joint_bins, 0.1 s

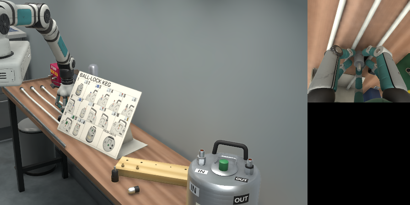R joints -70 89 50 0 41 72, 283 611 34, 0 0 -100, 100 -3 0, 37, tips 0 -27 146, 26 -8 146, 16 22 147, -15 21 146, -25 -8 146. Torso joints 872. Base. Camera 354 -1419 859, 17 92 -36, 98 -17 2

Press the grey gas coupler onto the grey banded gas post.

128 128 128 128 128 128 50 128 130 128 126 129 128 126 126 128 129 126 128 130 129 128 128 128 128 128
